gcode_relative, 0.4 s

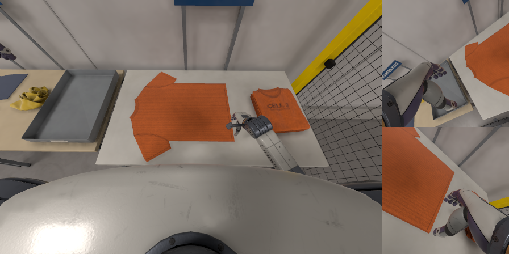R 439 -243 950, 0 0 -100, 100 0 0, 82, tips 15 -2 124, 21 94 126, 4 96 125, -12 96 122, -28 97 106. L 388 488 1366, 0 0 -100, -100 0 0, 82, tips 15 2 124, 21 -94 126, 4 -96 125, -12 -96 122, -28 -97 106. Base. Head 0 63. Camera 113 0 1578, 45 0 -89, 0 -100 0

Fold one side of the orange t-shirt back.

T1 G91 G1 X0.1 Y-0.4 Z-7.8 A0.0 B0.0 C0.0 S58.0
T1 M100 (thumb) 0.1 10.2 0.2
T1 M100 (index) -0.1 -4.0 -0.1
T1 M100 (middle) 0.1 -5.2 0.0
T1 M100 (ring) 0.0 -10.5 0.0
T1 M100 (little) 0.9 -9.8 1.6
T2 G91 G1 X-6.1 Y-25.7 Z-50.0 A0.0 B0.0 C0.0 S57.7
T2 M100 (thumb) 0.1 -8.5 0.0
T2 M100 (index) -0.1 4.0 -0.1
T2 M100 (middle) 0.1 5.3 0.0
T2 M100 (ring) 0.0 10.5 0.0
T2 M100 (little) 1.1 9.8 1.6
